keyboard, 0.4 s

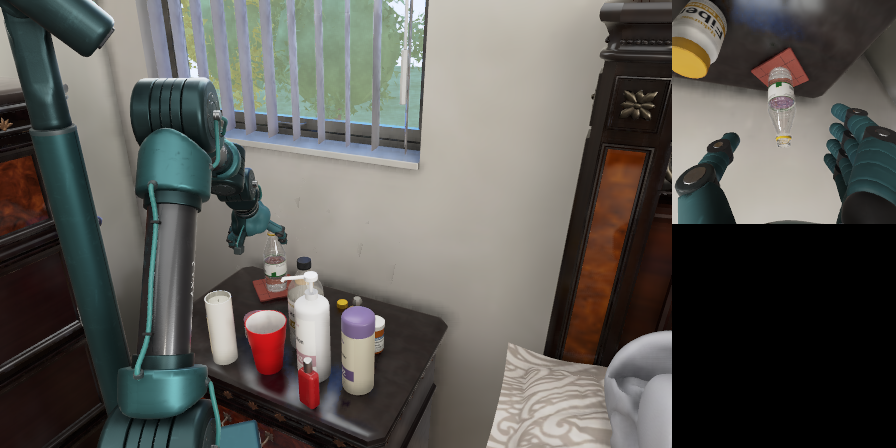R -207 547 1148, 7 80 60, -98 -5 17, 103, tips 0 -62 144, 35 59 147, 12 60 146, -12 59 147, -35 59 147. Camera 1508, -1 41 91, 100 2 0

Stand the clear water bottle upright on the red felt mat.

esc
